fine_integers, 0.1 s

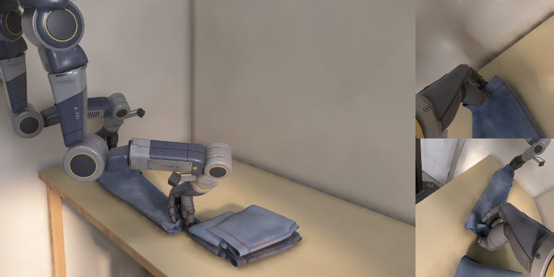R 379 -237 21, 0 7 -100, 0 100 7, 40, tips 15 19 124, 21 74 125, 4 74 125, -13 75 122, -28 77 109. L 458 353 45, -1 0 -100, 1 -100 0, 1, tips 16 -34 125, 22 -51 126, 5 -50 127, -13 -47 122, -27 -49 109. Base. Camera -256 -1179 533, 59 77 -24, 80 -60 1
37918,-23690,2054,44,-31376,-1123,4012,1514,1921,12410,2073,7420,12548,419,7446,12506,-1256,7540,12192,-2787,7724,10935,45777,35264,4496,31393,84,-116,69,1634,-3440,12451,2230,-5052,12576,516,-4967,12663,-1299,-4726,12150,-2714,-4910,10929,0,0,0

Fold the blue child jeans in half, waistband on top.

37941,-23619,1703,36,-31379,-1121,4064,1528,1895,12412,2074,7477,12477,423,7454,12503,-1253,7551,12191,-2781,7744,10933,45785,35276,4516,31396,89,-112,0,1932,-6979,10672,1881,-2908,11529,541,-3746,11911,-1285,-4667,12122,-2701,-4908,10930,0,0,-3
